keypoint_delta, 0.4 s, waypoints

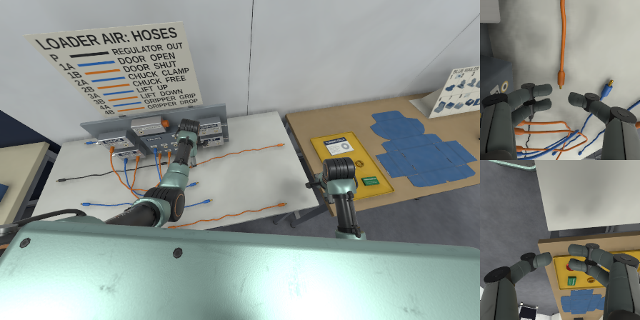R 357 665 231, 25 97 4, -16 0 99, 22, tips 0 -20 129, 12 19 130, -12 19 130. L -256 727 416, -23 97 -10, 41 0 -91, 22, tips 0 20 129, 12 -18 131, -12 -19 131. Base. Camera 787, 0 87 50, 100 0 0

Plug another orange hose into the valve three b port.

R500500500501500496499500505t500500500i500500500m500500500 L499558498501501503503501494t500500500i500500500m500500500 B500500500
